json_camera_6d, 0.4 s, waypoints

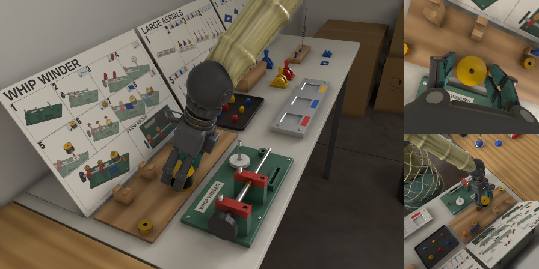R -46 79 779, -26 73 63, 40 -52 76, 74. Camera 537, -5 -84 -55
{"arm": {"position": [-0.046, 0.079, 0.779], "rotation": [-0.879, -0.452, 0.152, 0.397, -0.517, 0.759], "gripper": 0.074}}

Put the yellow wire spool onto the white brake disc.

{"arm": {"position": [-0.046, 0.079, 0.779], "rotation": [-0.881, -0.446, 0.158, 0.397, -0.517, 0.758], "gripper": 0.034}}
